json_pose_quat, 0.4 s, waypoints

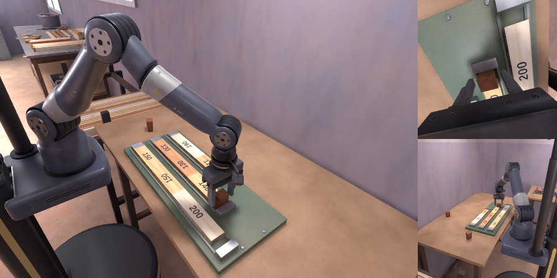R 386 -432 62, 0 -1 -100, -100 -1 0, 62. Base. Camera 45 -805 590, 51 66 -54, 80 -60 2
{"arm": {"position": [0.386, -0.432, 0.062], "rotation": [0.004, 0.710, -0.704, 0.002], "gripper": 0.062}, "base": [0.000, 0.000, 0.000]}

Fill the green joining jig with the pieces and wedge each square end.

{"arm": {"position": [0.402, -0.416, 0.098], "rotation": [0.006, 0.725, -0.689, 0.004]}}
